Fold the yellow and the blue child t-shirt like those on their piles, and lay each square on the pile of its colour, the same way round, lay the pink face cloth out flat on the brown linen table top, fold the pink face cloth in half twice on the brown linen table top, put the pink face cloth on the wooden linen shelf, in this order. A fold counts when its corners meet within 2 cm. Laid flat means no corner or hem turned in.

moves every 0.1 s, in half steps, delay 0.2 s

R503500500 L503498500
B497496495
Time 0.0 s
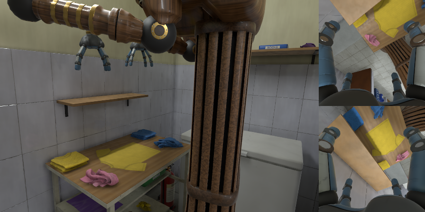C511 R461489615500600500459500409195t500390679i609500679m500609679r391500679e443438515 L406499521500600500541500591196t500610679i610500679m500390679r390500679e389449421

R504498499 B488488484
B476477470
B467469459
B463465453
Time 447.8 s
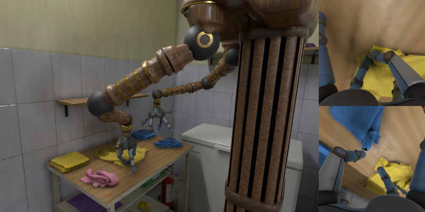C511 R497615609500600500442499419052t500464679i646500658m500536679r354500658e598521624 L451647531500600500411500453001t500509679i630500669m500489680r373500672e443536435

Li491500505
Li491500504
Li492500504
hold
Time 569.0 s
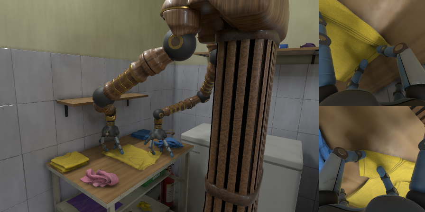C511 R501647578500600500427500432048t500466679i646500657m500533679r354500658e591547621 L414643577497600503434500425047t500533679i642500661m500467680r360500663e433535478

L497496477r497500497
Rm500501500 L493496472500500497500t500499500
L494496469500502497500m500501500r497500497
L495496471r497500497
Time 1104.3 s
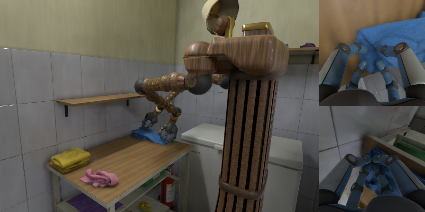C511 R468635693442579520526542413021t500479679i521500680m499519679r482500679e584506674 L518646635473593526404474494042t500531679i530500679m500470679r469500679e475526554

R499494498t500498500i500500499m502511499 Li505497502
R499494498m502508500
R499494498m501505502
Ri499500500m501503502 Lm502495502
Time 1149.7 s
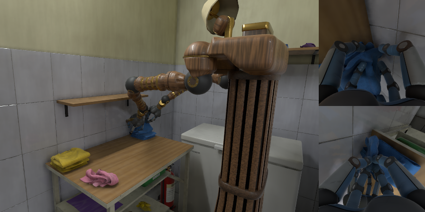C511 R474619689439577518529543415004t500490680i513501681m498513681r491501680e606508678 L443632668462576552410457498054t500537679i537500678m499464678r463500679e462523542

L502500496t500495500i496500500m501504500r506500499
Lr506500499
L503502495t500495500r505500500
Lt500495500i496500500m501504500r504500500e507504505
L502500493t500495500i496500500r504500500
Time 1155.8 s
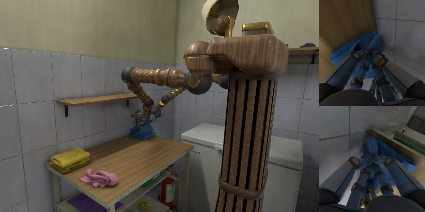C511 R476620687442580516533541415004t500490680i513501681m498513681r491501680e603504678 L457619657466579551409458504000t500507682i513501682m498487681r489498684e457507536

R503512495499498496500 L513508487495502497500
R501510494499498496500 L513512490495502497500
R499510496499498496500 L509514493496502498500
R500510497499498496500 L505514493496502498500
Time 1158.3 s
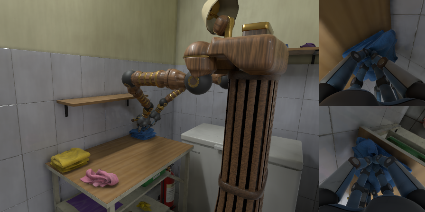C511 R476632686448584512540536416003t500490680i513501681m498513681r491501680e597509677 L461631654472584546407464510000t500507682i513501682m498487681r489498684e458513538

R502502496e498518501 L500502497
R501502494e492510499 L499500496
Re489506499
hold
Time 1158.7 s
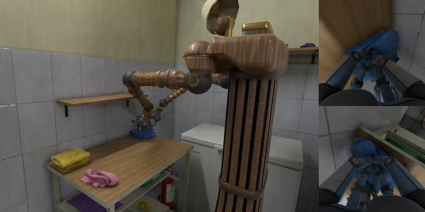C511 R476633686448584512540536416003t500490680i513500681m498513681r491501680e598512677 L461633654473585545407465511000t500507682i513501682m498487681r489498684e458515538

hold
R500500497 L502500499
R500502497 L500502497
R500504497 L502504496
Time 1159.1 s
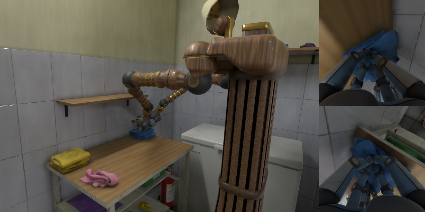C511 R476633686448584512540537416003t500490680i513500681m498513681r491501680e598512677 L461633654473585545407465511000t500507682i513501682m498487681r489498684e458515538

R502504496 L502504496
L500504497
R500502497
R500504497 L500504497
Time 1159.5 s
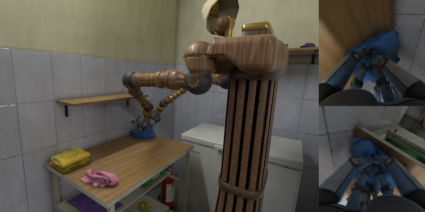C511 R476634686448584512540537416003t500490680i513500681m498513681r491501680e598513677 L461634654473585545407465511000t500507682i513501682m498487681r489498684e459515538

R500504497
R500504497
hold
L500502497
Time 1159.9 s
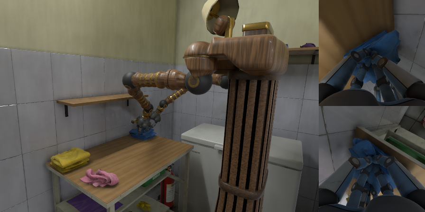C511 R476634686448584512540537416003t500490680i513500681m498513681r491501680e598513677 L461634654473585545407465511000t500507682i513501682m498487680r489498684e459516538

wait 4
R502502496 L502502496
R505502493 L505502493
R507502492 L507502492
R507502492 L508500491
R508500491 L508500491
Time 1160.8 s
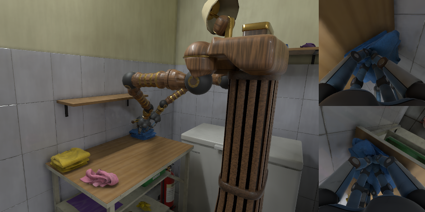C511 R476634686448584512540537416003t500490680i513500681m498513681r491500680e599514678 L462634654473585545407465511000t500507682i513501682m498488680r489499684e458516538

R510500490 L508500491
R510500490 L510502490
R510500490 L511502489
R510502490 L511500489
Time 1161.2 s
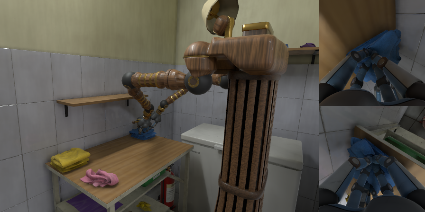C511 R478634685447584512540537416003t500490680i513500681m498513681r491500680e600514678 L463634653473585545407464510000t500507682i513501682m498488680r489499684e458516537

R510502490 L510500490
R508500491 L510502490e505498506
R508500491 L510502490e505498506
R508502491 L508500491e501506502
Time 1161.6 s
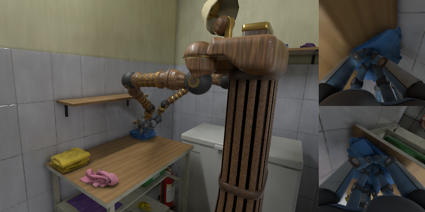C511 R479634683447584512540537416003t500490680i513500681m498513681r491500680e602514678 L465635651473585545407464510000t500507682i513501682m498488680r489499684e458515537

R507502492 L507502492e502506503
Le504506505
hold
hold
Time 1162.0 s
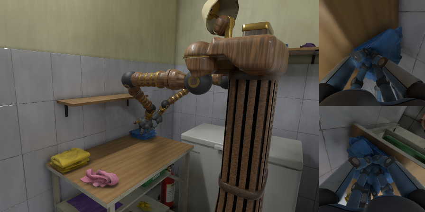C511 R480634683447584512540537416003t500490680i513500681m498513681r491500680e603515678 L466635650473585546407464510000t500507682i513501682m498488680r489499684e458515537

R503502495
R503504495 L502504496
hold
R502504496499500498500 L503506495
R503506495 L505506493
R508504494 L507504492
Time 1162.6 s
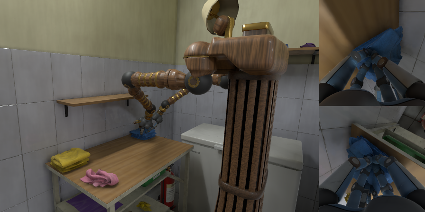C511 R480635683447584512540537416003t500490680i513500681m498513681r491500680e603515678 L466635650473585546407464510000t500507683i513501682m498488680r489499684e458515537

R509504493 L508504494
R509504493 L509504493
R509504493 L511506491
R511504491 L513506490
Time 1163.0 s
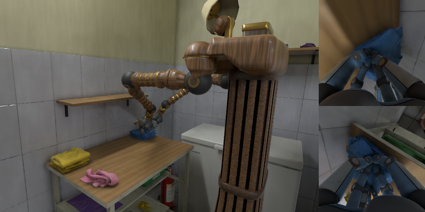C511 R481635682448584512540536416003t500489680i512500681m498512680r491500680e604515678 L467635650472585546407464510000t500508683i513502682m498488680r489499684e458515537

R511504491 L513506490
R509504493 L511506491
R509504493 L509506493
L509506493
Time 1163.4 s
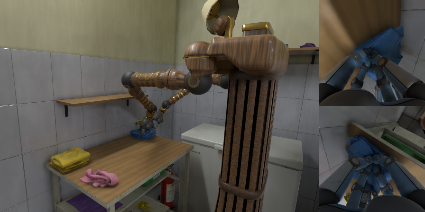C511 R482635681447584512540536416003t500489680i512500681m498512680r491500680e605515678 L469635649472585546407464510000t500508683i513502682m498488680r489499684e457515537

R505504493
hold
hold
R505498496r515500491 L503500495i481498489m502515491
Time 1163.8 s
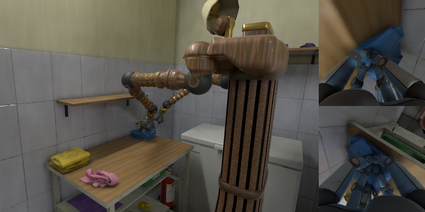C511 R483635681447584512540537416003t500489680i512500681m498512680r491500680e606515678 L470635648472585546407464510000t500508683i513502682m498488680r489499684e457515537

R503492498t500505496i491500494m502491494r508500494 L503494495t500492496i489498492m502508494r513501493
R504490499t500489501i504500497m502504497r494500497 L502490496t500501496i505498497m502495497r496501497
R502488499t500491497i513500498m502515500r480500501 L499486496t500517498i513498498m502485500r486501496
R502488499t500485500i514500499m502515499r482500501 L498488497t500519497i516499499m502485500r491501494
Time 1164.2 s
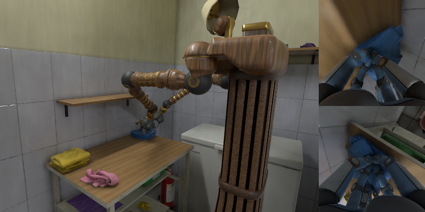C511 R483634681448585511540536416006t500488680i514500680m498513680r490500679e606514678 L470634648473585545407464511001t500508682i514501681m498487679r488499684e457514536

R500490500t500489499i513501501m501515500r487500501 L498492497i513499499m501485501r483501500
R500494500t500493500i506500501m500506500 L498494497t500507499i505500500m501490500r491500500
R500494500m500501500 L498494497m501493500r494500500
R500494500 L498494497
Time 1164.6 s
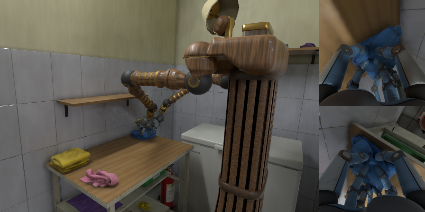C511 R483632682448585511540536416036t500473679i527500679m500528678r474500679e606512678 L469632648473585545407465511035t500526679i528500679m500472678r474500680e457513536

R500494500t500501500 L498494497
R502496499 L498494497m500499501
R502496499 L498494497m500500501
R500496497 Lm500502501
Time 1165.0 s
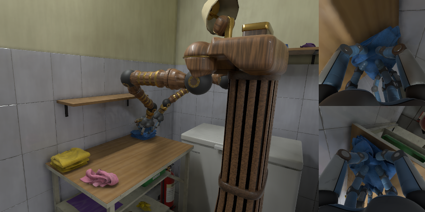C511 R483631682448585511540536416034t500473678i527500679m500527678r473500679e606511678 L469631648473585545407465511039t500527679i527500679m500469678r473500679e456512535

Lm500504500
Lm500504500
hold
Rt500498501i501500500m500502501r498500500 Lt500502500i501500500m499500500r499500500
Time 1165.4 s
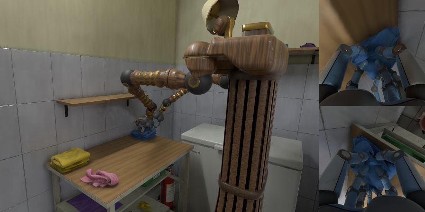C511 R483631682448585511540536416034t500474678i527500679m500527678r473500679e606511678 L468631648473585545407465511036t500527679i527500679m500472679r473500679e456512535

R500492497t500492501i507500500m500507501r492500500 L502490496t500507500i507500500m500494500r493500500
R500484497t500489500i510500500m500510500r490500500 L502480496t500510500i510500500m500490500r490500500
R502480496 L500476497e502486503
R502478496 L500478497i505500500e504486505
R502480499t500499500 L499480498501500502500e502492503
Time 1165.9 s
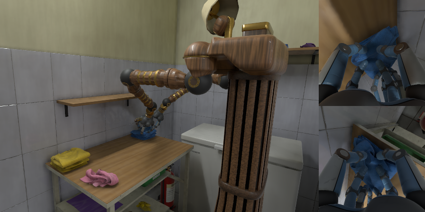C511 R483629682448585511540536416049t500465679i534500679m500534679r466500679e606509678 L468628648473585545407465510049t500535679i534500679m500466679r466500679e456510535

R500482500501502502500 L494482499502498503500e501498502
R494484502501502504500 L487484503504498502500e500498500
R491484505501502504500 L481484505503498500500
R489484509500504503500 L473486508503496500500
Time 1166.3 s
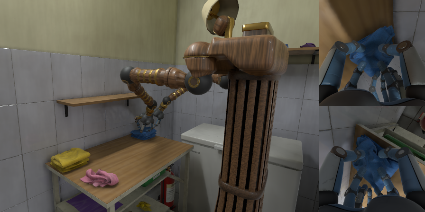C511 R483625683447584512539537416055t500463679i537500679m500537679r463500679e607507678 L468625648471584546407463509055t500537679i537500679m500463679r463500679e456507534

R486486511500504503500 L469488509504496502500
R483488514501504504500 L465490510504498502500
R480490516 L460490514504498502500
R480492516500502503500 L461494515
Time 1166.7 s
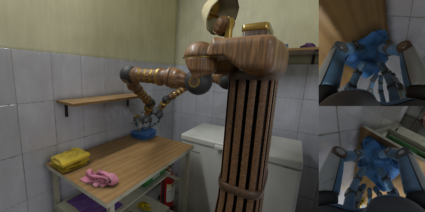C511 R480622686445583513536537415055t500463679i537500679m500537679r463500679e606507678 L461622651470583547408462506055t500537679i537500679m500463679r463500679e455507533

R480492516500502503500 L461496515503498500500e505506506
R481494515502502503500 L464496513504498502500
R483496514502502503500 L467494510
R491498507 L480498503501498502500
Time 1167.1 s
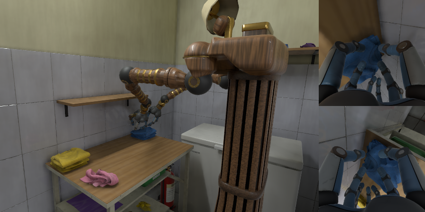C511 R475621690444582514534538414055t500463679i537500679m500537679r463500679e603507678 L452621655469582549408462504055t500537679i537500679m500463679r463500679e455508534

hold
hold
hold
R500502497500502500500 L500502497
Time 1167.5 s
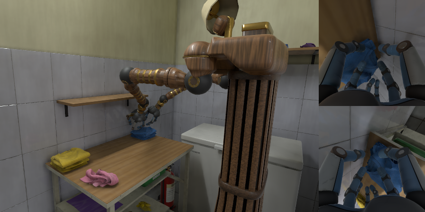C511 R473621692443581515533539414055t500463679i537500679m500537679r463500679e602508678 L448621656467581549408461503055t500537679i537500679m500463679r463500679e455509534

R499510498 L499510498
R497516500499502498500 L498516501499500498500
R497516500499502498500 L498516501
R499518498499504498500 L497518500500498500500
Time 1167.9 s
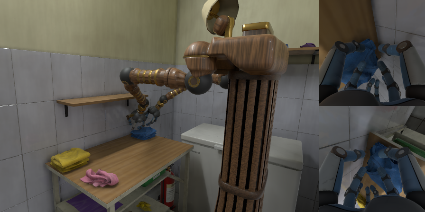C511 R473623692444581515532539414055t500463679i537500679m500537679r463500679e601510678 L448623657467581549408461503055t500537679i537500679m500463679r463500679e456510535

R499520498 L499520498500498500500
R499520498498502501500 L498520501
R498520501498502501500 L497518502500498500500
R498518501499504498500 L497518500499498498500
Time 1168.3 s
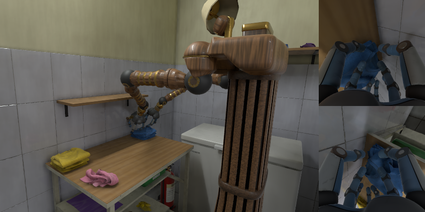C511 R472627693445582515531537412055t500463679i537500679m500537679r463500679e600514678 L448627657468582548408462503055t500537679i537500679m500463679r463500679e457514536

R499516498 L497516500
R499514498500502500500 L499514498e511512514
R499512498500502500500 L500512497e510512513
hold
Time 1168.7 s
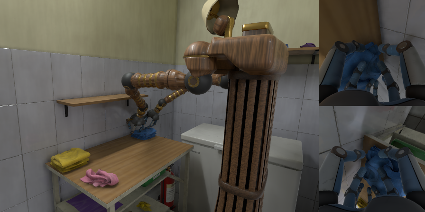C511 R472632693445582515529536411055t500463679i537500679m499537678r463500679e598517677 L447632658468582547407463502055t500537679i537500679m500463679r463500679e458517538

Rm501501501 L500500497
R500500497
Rm502501501
Rt500503500i497500500m502498501r504500500 L500500497t500497500i496500500m500503500r503500500
R502500496t500505500i494500500m501496500r506500500 L502502496t500494500i494500500m500505500r505500500
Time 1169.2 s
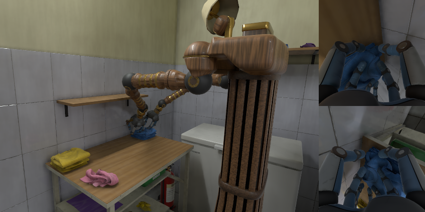C511 R471633694445582515529536411054t500463679i537500679m499537679r463500679e598518677 L447633658468582547407462502055t500537679i537500679m500463679r463500679e458517538

R503502495t500505500m501495500 L502504496
R503502495t500505500i494500500m501495500r506500500 L503506495t500494500i494500500m501505500r505500500
R505502496t500505500i494500500m501495500r506500500 L503506495t500494500i494500500m501505501r505500500
Rt500505500i494500500m502495500r506500500 L502504493t500494500i494500500m501504501r505500500
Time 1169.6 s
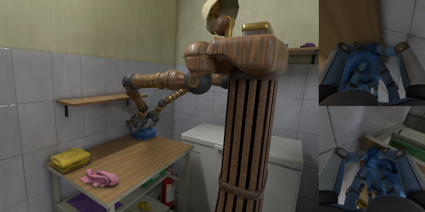C511 R472633693445582515529535411044t500468679i532500679m498532679r469500679e598518677 L447634658468582547407463502043t500531679i531500679m499468678r468500679e458518538

R503502498t500505500i494500499m502495500r506500499 L502504493t500494500i494500500m502504501r506500500
R503502495t500505500i494500499m502495500r506500499 L501504494t500494500i494500500m502505500r506500500
R503502495t500505500i494500500m502495500r506500500 L501504494t500494500i494500500m503505500r506500500
R505502496t500505500m502495500r505500500 L501502494t500494499i493500499m503505500r506500499
